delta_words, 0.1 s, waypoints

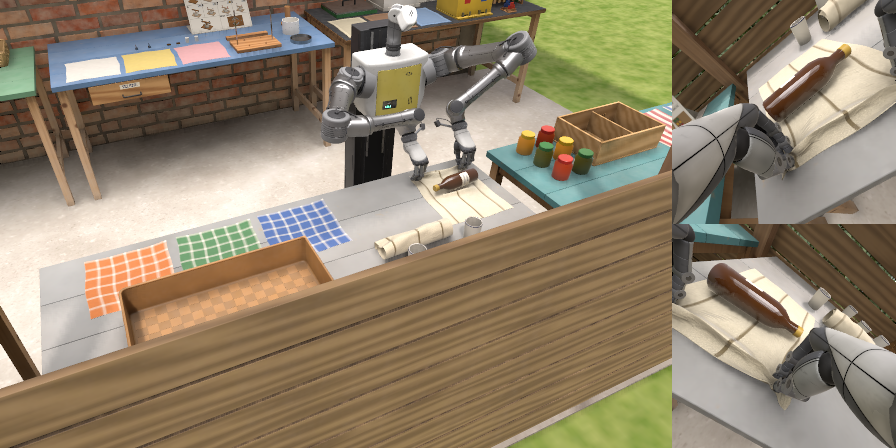R 337 1171 1783, 0 100 0, 43 0 -90, 0, tips 17 44 135, 26 55 136, 5 55 135, -11 51 131. L 526 1172 1870, 0 100 0, -42 0 91, 0, tips 18 -45 134, 25 -59 134, 8 -56 136, -11 -52 132. Base. Camera 1188, 0 62 78, 100 0 0

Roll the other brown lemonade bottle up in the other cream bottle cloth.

R down 2 near 2 cw 1t505536481i494479490m500491495r500500500 L right 2 down 2 near 2 tipaway 0t504467483i497516493m498512494r500500500 B500500500
